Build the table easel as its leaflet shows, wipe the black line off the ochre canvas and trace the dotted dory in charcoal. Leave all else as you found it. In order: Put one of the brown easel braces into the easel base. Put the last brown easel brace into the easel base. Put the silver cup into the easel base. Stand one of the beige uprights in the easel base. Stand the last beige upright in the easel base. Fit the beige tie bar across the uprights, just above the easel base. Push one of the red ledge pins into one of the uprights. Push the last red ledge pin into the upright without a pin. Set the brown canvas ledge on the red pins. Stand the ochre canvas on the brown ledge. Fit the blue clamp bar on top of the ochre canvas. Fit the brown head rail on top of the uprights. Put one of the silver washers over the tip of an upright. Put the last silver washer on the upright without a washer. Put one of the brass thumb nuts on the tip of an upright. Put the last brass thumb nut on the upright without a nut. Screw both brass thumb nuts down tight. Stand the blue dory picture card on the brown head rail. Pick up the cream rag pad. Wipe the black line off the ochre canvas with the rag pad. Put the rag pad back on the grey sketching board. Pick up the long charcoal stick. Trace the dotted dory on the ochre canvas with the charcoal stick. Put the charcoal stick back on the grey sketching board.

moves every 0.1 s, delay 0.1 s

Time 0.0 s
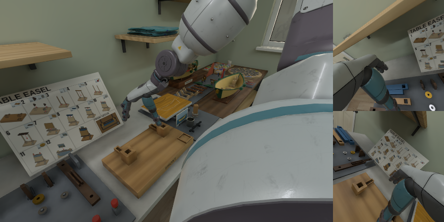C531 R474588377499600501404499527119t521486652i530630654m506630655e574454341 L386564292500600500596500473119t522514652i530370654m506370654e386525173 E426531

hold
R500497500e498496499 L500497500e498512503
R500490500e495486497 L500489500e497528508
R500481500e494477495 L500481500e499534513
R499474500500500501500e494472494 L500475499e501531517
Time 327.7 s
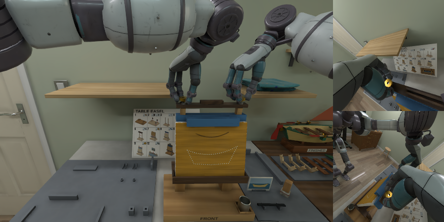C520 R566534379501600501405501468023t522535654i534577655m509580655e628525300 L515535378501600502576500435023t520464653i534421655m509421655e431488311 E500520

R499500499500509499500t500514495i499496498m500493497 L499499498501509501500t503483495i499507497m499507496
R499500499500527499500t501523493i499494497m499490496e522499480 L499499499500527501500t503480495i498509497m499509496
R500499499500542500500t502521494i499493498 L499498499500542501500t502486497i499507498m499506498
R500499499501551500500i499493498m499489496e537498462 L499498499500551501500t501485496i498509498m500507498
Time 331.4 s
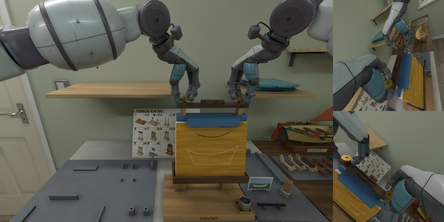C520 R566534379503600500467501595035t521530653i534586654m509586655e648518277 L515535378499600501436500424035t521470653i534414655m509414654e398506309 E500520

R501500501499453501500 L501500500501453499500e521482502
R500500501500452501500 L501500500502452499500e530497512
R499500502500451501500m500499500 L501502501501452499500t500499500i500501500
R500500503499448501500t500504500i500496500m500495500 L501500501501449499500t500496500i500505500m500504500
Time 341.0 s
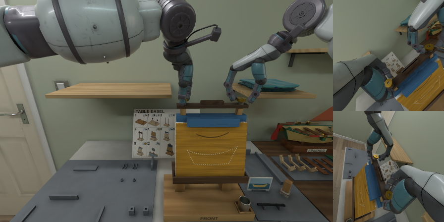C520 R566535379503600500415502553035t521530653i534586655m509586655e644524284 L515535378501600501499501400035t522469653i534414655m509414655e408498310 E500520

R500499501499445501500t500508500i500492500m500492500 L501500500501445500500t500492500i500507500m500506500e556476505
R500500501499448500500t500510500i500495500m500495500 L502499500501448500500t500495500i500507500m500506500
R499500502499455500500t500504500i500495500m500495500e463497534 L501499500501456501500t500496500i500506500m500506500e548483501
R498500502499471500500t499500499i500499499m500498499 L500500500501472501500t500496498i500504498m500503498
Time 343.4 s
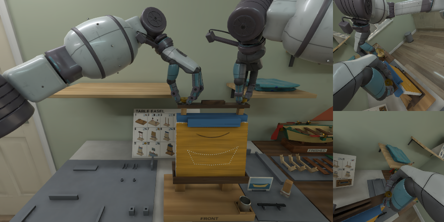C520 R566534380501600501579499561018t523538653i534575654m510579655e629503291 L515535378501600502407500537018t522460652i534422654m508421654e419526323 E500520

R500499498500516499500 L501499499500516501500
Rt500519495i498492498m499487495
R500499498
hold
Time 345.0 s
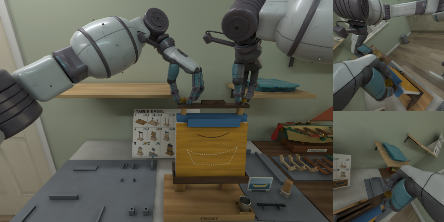C520 R566534380503600500561499579023t523536653i534578655m509581655e637506285 L515535378499600501401498511023t520463653i534421654m508420654e407522319 E500520

R500499499500450501500t499493500i499508500m500506500 L500498500501452497500t501506500i500493500m500495500
R501500499500452501500t499493500i499509500m500505499e526524480 L500499500501453497500t501507500i500493500e474473480
R500500500500453501500t499496500i499509499m500503499 L500500500501454498500i500496500
R500499500500454502500t500499500i500503500 L500499499501455498500m501499500
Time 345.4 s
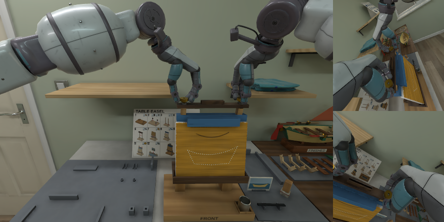C520 R566535379503600500497500600035t521530653i533585655m509586655e646515278 L515535378499600501416500446034t521469653i534414654m508415654e397511311 E500520

R501500500499454502500i500499500m500499500e508518497 L501499499501455499500t500500501e505463487
R501500501499453501500 L501499500501455499500
R501499502500453501500 L502500500501454500500e523485504
R500500502500452502500 L501501500501453500500e532500514
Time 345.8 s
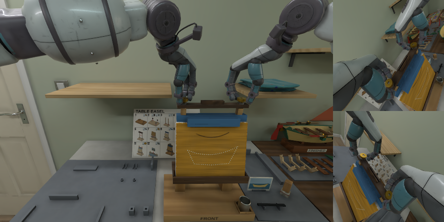C520 R566535379503600500437502578035t521530653i533586654m509586654e647522280 L515535378500600501465501406036t522470653i534414654m509414654e401500309 E500520

R500500503499451501500t500501500m500499500 L501502501501451499500t500498500m500501500
R500501502499448500500t500505500i500496500m500495500e474508534 L501500502500448500500t500495500i500504500m500504500
R500499501499445500500t500508500i500493500m500492500 L501499500500445500500t500494500i500508500m500508500
R500498500499448501500i500490500m500495500e462500538 L502499498500449501500t500495500i500510500m500505500e555476502
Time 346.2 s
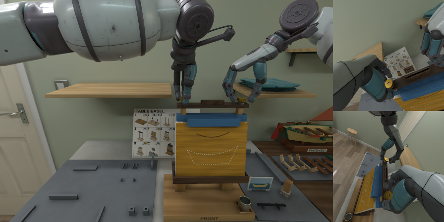C520 R566535379503600501402503518031t522532653i533584654m509583655e638525292 L515535378501600501535501406031t522467654i534416654m509416654e418496312 E500520

R499500501499455501500i500496500m500495500 L501499499500456501500t500495500i500505500m500505500e550473496
R498500501499471500500t500498500i500496500m499500500 L500499500500472501500t500498500i499500500m499500500
Rt500506498i500499499m499496498 Lt501493498i499502499m500503499
R499499500500510499500t500515496i499495498m499493497 L499499499501510502500t502486496i499506498m499506497
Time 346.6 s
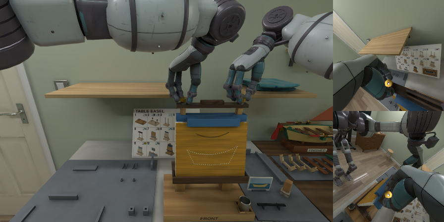C520 R566535379501600500406501466023t522535654i533577655m509580655e627525301 L515535378501600502577500436023t521464654i534421655m509420655e431489312 E500520

R500499499501528499500t501518495i499495498m500492497e523499479 L499499499501527502500t502486496i499508498m500507498e474499495
R501499499501542500500t501515496 L500499499500542501500t501486496m500507498
R500498498502550501500t502516495i499494498m500491497e538497461 L500498498500551501500t500485495i499509497m500507497e447523499
R499499499502553501500t502519494i499493498m500490496 L499499500500553500500t500482494i499510497m500508496
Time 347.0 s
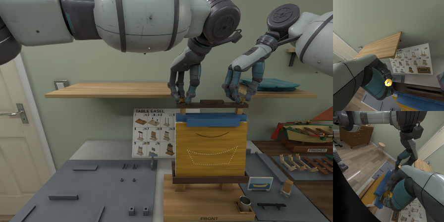C520 R566535380503600500400503508020t521538653i533576654m509579654e639524290 L515535378499600502544502410019t523461653i534422655m509422654e417493311 E500520

R499499500502551501500 L498499501500551500500e451530498
R499499500502549501500 L498499500500549500500
R500499499503548501500e515487475 L499499500500548500500i498509497e466530499
R500499499503547501500 L500499500500548500500
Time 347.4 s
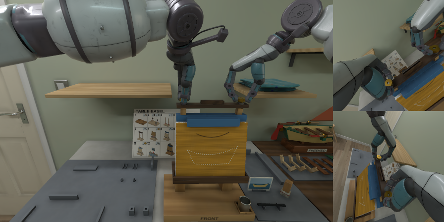C520 R566535380503600499430503572019t522538653i533576654m509579654e648521279 L515536377498600502474501403019t522461653i534422654m509422654e401505310 E500520

R500499499502547500500 L499499501500547499500
R500499500502547500500 L499499501499547499500e494533509
R500499501502546500500 L499499501499547500500
R500499500502545500500 L501499501500546500500e514525514
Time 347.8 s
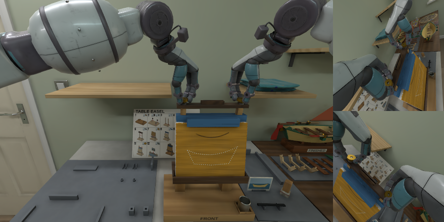C520 R566535380501600500490500599019t522538653i533576654m509579654e646514277 L515535378499600502420500440019t522461653i534422654m509422654e398518314 E500520

R500499500501545499500 L501499500500546500500e519518513
R500499500501547499500 L501499500499548501500
R500499500501551499500 L501500500499551501500
R500499500501550499500e462479528 L501500500499550501500e548509519
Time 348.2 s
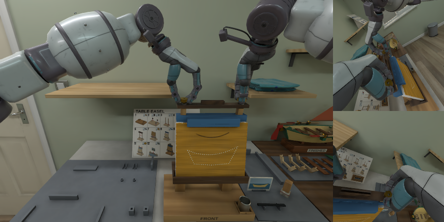C520 R566535380500600501553499585019t522538653i533576654m509579654e636506286 L515535378500600503400499503019t522461653i534422654m509422654e410526320 E500520

R500499500500545498500 L501500500499545501500
R500499499500533498500e472486518 L501500499499533501500
R500499499 L502500498500517501500
R500498499500504499500
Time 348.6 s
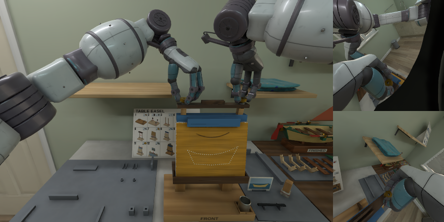C520 R566535380501600501590499544019t522538653i533576654m509579654e625501293 L515535378501600502416500555019t522461653i534422654m509422654e424526324 E500520

R500499498t501512497i499496499m499492497 Lt500485496m500507498
R500499499 Lt500487496i498507498
Lt500484495i498508497
Rt501512497 Lt500488497i499506498m500506498
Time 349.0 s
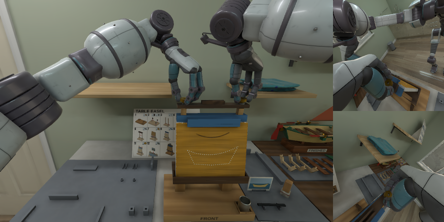C520 R566535380502600501590498543019t522538653i533577654m509580655e625501293 L515535378500600502417499556019t521462653i533422654m509422654e424526324 E500520

hold
Rt501507498i500497499m500495498 Lt500493498i499504499m500503499
R500499499500499500500t500501500i500499500m500499500 L500500500500499500500t500498500i500501500m500501500
R500500499500493500500t500499500i500501500m500501500 L500500500500493500500t500500499i500499500m500499500
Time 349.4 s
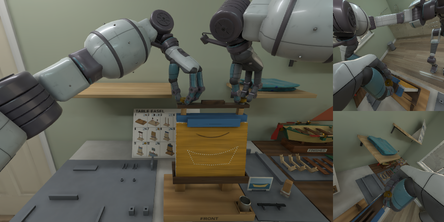C520 R566535380502600501590498544020t522538653i534577654m509580655e625501293 L515535378500600502417499555020t521463653i534422654m509422654e424526324 E500520

R500500499499479500500 L499500500500479500500t500501500e475498494
R500500499499465500500t500499500i500501500m500501500 L499500499500465499500i499499500m500499500
R500499499499455500500i500501500m500501500e535514473 L499499499500454499500t501500500i499499500m500499500
R500500499500450501500t499496500i500504500m500504500 L499499499500450498500t501503500i499496500m500496500
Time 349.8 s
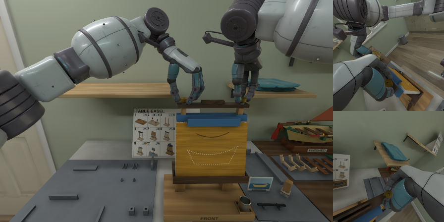C520 R566535380503600500563499577024t522536653i534580655m509581655e634504287 L515535378498600502401498515024t521465653i533420654m509420654e411525321 E500520

R500499499500450501500t499494500i500506500m500505500 L500498500501450497500t501506500i500493500m500494500e457480479
R501500499500452501500i500506500 L500499500501452497500m500494499
R501499500500453501500t500497500i500503500e522522483 L500499500501454498500t500503500i501497500m500497500
R501501500499454501500 L500499500501455498500
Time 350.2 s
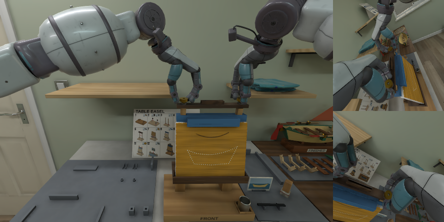C520 R566535380503600500500500600035t521530653i534586655m509586655e646514278 L515536378499600501414500448036t521470653i533414654m509413654e398516313 E500520

R501500500499455502500 L501499500501456498500
R501500501499455502500e506518499 L501499499501455499500m500501500e506465489
R501500502499454501500 L501500500501454499500e516470495
R501500501499453501500 L501499500501453500500e525479502
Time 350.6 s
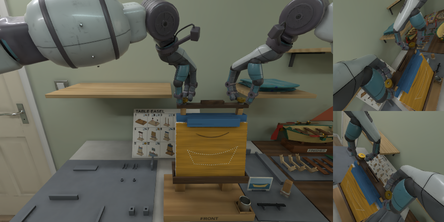C520 R566535380503600501440501580035t522530653i534586655m509586655e648520278 L515535378500600501462501407035t521470653i534414654m509414654e399503309 E500520

R500500501499452501500 L500500500501452500500
R499501502499451501500t500502500i500498500m500497499 L501500501501451500500t500499500m500502500
R500500502498447500500t500506500i500495500m500494499e471506536 L501499501500447500500t500495500i500504500m500505500e550474504
R500500501498445500500t500509500i500492500 L501500500500446500500t500492500i500507500m500508500
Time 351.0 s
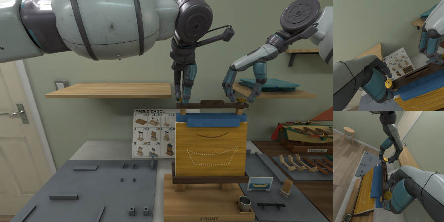C520 R566535380502600502402502522031t522532653i534584655m509584654e641525289 L515536378501600501531501405033t522469653i534415654m509416654e415496311 E500520

R499500501498450500500t500504500i500495500m500496500e462499538 L501498499500450501500t500491500i500510500m500505500e553483504
R498501501498460500500t500498500i500495500m500496500 L500500499500460501500t500497500i500504500m500505500e545485501
R498499500498477499500t500503499i500499500m500499500 L500499500500477501500t500501500i499499500m500501500
R499499499499495499500t500511497i499495498m500496498 L499499499501495501500t501493498i499501499m499505498e509490496
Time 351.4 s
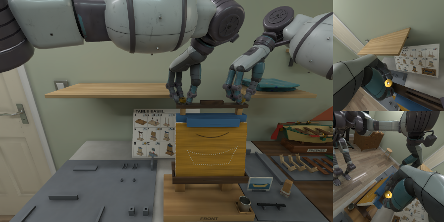C520 R565535380501600501406501466023t522535653i534578655m509579654e628525300 L515535378501600502577500436024t521465653i534421654m509420655e431490312 E500520

R500499499500516499500t501520495i499492497m500494497 L499499499500515501500t502484496i499506499m499507497e488490492
R500499498500532500500t501517495 L500499499500532501500t503479494i499509498m499510496
R500499498501545500500m500493498e535498466 L500499499500545501500t502481494
R499499499501552500500t503517495i498491497m499492497 L499499499501552501500t501480494i499509497m500511496e446524499
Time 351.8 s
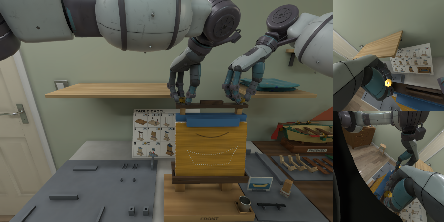C520 R566535380503600500400503504019t521539652i534577654m509579653e636525293 L515535378500600501547501412020t522462653i534422654m509421654e421489310 E500520

R499499499502553501500 L498499500501553501500t501481494
R499499499502550501500t503518495m499491497 L498499500500551500500
R500499500502548501500i498490498m500491497 L499499501500549500500e460531499
R500499500502548501500 L499499501500548500500
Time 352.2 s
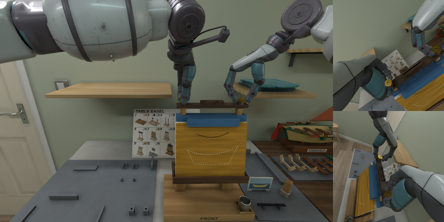C520 R566535380503600499428502569018t521539652i534577654m508578654e647522280 L515536378499600502477502403020t522462653i534423654m509421654e403501310 E500520

R500499499502547501500e506483484 L499499500500547500500
R500500499502546500500 L499499501499546500500
R500500500502545500500 L499499501499545500500e495532509
R500500501502546500500e488486510 L500500501499546500500
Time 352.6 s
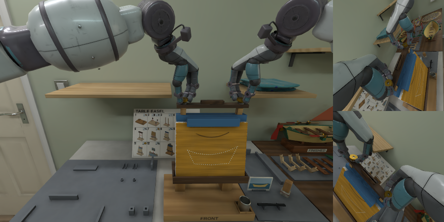C520 R566535380501600500485500599018t521539653i534577655m509578654e647515276 L515535378499600502423500437020t522462653i534422654m509421654e397514312 E500520

R500500500501547499500 L500500501499546500500
R500500500501547499500 L500500501499547500500e524519516
R500500500501549499500e469475523 L500500501499550500500
R500500500501552499500 L501500500499552501500
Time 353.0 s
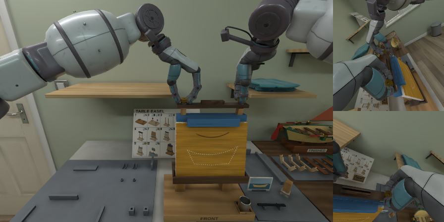C520 R566535380500600501550499587018t521539653i534577655m509578654e639508284 L515535378500600502400500499020t522462653i534422654m509421654e406523318 E500520

R500500500500549499500e462479528 L502500500499549501500
R501500501500543499500 L502501500499543501500
R501499500500528498500e475487516 L502500499500528501500
R500499499500513498500 L501500499500512501500
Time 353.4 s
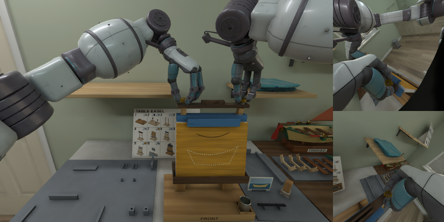C520 R566535380501600501589499545018t521539653i534577655m509578654e626502292 L515535378501600502416500554020t522462653i534423654m509421654e423526324 E500520

L500500498500503501500
Lt500482495m499510496
Lt499486496i499506499m499508497
L500500500t500484495i498507498m499509496
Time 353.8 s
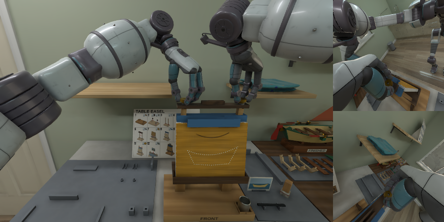C520 R566535380502600501590498543018t521539653i534577655m509578654e625501293 L515535378500600502417499556020t522462653i534423654m509421654e424526324 E500520

Lt500481494i498508498m500510496
Rt502511497i499494498m500495498 Lt500489497i499505499m500506498
R500500499500499500500t500502500i500499500m500499500 L500501500500499500500t500498500i501501500m500501500
R500500499499492500500t500499500i500501500m500501500 L500501500500492500500t500501500i501499500m500499500
R500500499499478500500 L500501500500479500500e475499494
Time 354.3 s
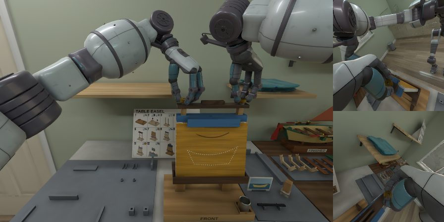C520 R566535380502600501590498544020t521538653i534578655m509579655e626501293 L515535378500600502416499555021t521463653i534423654m509421655e423526324 E500520

R500501500499465500500t500499500i500501500m500501500 L499500500500465499500t501500500i500498500m500499500
R500500499500455500500m500501500e535516474 L499499499500455499500t501501500m500499500e452492483
R500500499500450501500t499496500i500504500m500505500 L499498499501450498500t501504500i500495500m500496500
R501499498500450501500t499493500i499508500m500507500e534522473 L500498499501450498500t500505500i499493500m500495500e457479477
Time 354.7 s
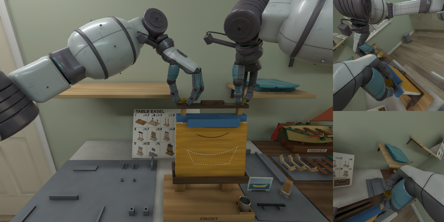C520 R565535380503600500556498583024t522536653i534580655m509581654e638507284 L515536378498600501400498506025t521465653i534420654m509419655e406523318 E500520

R501499499499452501500t499493500i499508499 L501498499501452497500i499493500
R501500500499453501500t500497500i500504499m500502500 L501499500501454497500i499497500
R501501501500454502500i500500499e518522487 L500499500501455498500t500501500e487468483
R501500501500455502500i500498500 L500499500501455498500i500501500
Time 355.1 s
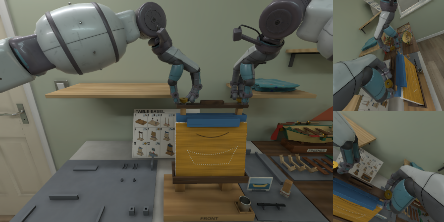C520 R566535379503600500491500600037t521530653i533587654m509587654e647516277 L515536378499600501419500442035t521469653i533414654m509414655e397511311 E500520

R501499501499455501500 L501498499501455499500e507463488
R501500500499454501500 L501500499501454499500e516472495
R500500501499453501500 L501500500501453499500e525491507
R501501502499452501500 L501501501501452499500e534497513
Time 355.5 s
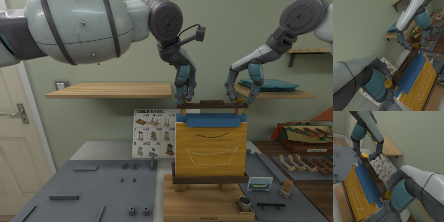C520 R566535379503600501433501574035t521530653i533585654m509586654e647522280 L515536378500600501470501404035t521469653i533414654m509414655e402502310 E500520

R500501503498451501500t500501500i500499500m500498500 L501501501500451500500t500498500i500501500m500503499
R500500502498448500500t500505500i500495500m500495500e471505536 L501499501500448500500t500495500i500505500m500506499
R499500500498446500500t500508500i500492500m500492500 L501499499500446500500t500491500i500508500m500505500e555475504
R499499500498450500500t501500500i501500500m501500500 L501498499500450501500t500496500i500506500m500504500e554471498
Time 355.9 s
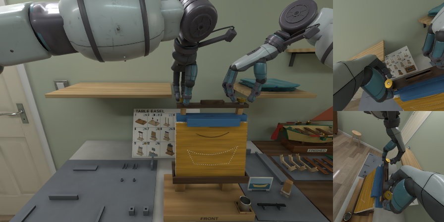C520 R566535380502600501401502512030t521533653i533583655m509583654e637525292 L515536378502600501540501408029t521466653i533417654m509418654e420496313 E500520

R499500500498459500500t501506499i500498499m500497499 L500499499500460501500t500496500i500504500m500504500e546477497
R499500500499476499500t501512497i499495499m500495498 L500499499501477502500t500502500i500499500m500505500
R499500500499495499500t502521494i499490497m499489496 L499499499501494502500t501492498i499504499m500503499
R499499499500516499500i499491498 L500499499500515501500t502483495i499507498m500506497
